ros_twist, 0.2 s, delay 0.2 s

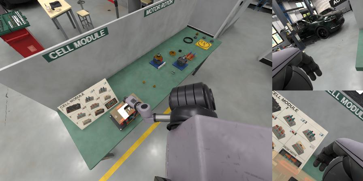R 309 -388 1006, 31 -20 -93, 77 -52 37, 40, tips 15 19 124, 23 75 126, 5 74 125, -11 40 66, -27 37 60. L 230 276 1057, 30 -14 -94, -95 -10 -29, 42, tips 15 -18 124, 23 -75 125, 5 -75 125, -13 -76 122, -34 -76 109. Base. Camera 173 -66 1787, 10 -51 -86, -98 -19 0

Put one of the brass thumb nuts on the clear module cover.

right_twist: {linear: {x: 0.000, y: 0.000, z: 0.000}, angular: {x: 0.00, y: 0.00, z: 0.00}}
right_gripper: {position: 0.041}
right_thumb: {thumb_x: 0.000, thumb_y: 0.000, thumb_z: 0.000}
right_index: {index_x: 0.000, index_y: 0.000, index_z: 0.000}
right_middle: {middle_x: 0.000, middle_y: 0.000, middle_z: 0.000}
right_ring: {ring_x: 0.000, ring_y: 0.000, ring_z: 0.000}
right_little: {little_x: 0.000, little_y: 0.000, little_z: 0.000}
left_twist: {linear: {x: 0.000, y: 0.000, z: 0.000}, angular: {x: 0.00, y: 0.00, z: 0.00}}
left_gripper: {position: 0.042}
left_thumb: {thumb_x: 0.000, thumb_y: 0.000, thumb_z: 0.000}
left_index: {index_x: 0.000, index_y: 0.000, index_z: 0.000}
left_middle: {middle_x: 0.000, middle_y: 0.000, middle_z: 0.000}
left_ring: {ring_x: 0.000, ring_y: 0.000, ring_z: 0.000}
left_little: {little_x: 0.000, little_y: 0.000, little_z: 0.000}
cmd_vel: {linear: {x: -0.191, y: -0.127}, angular: {z: 0.20}}
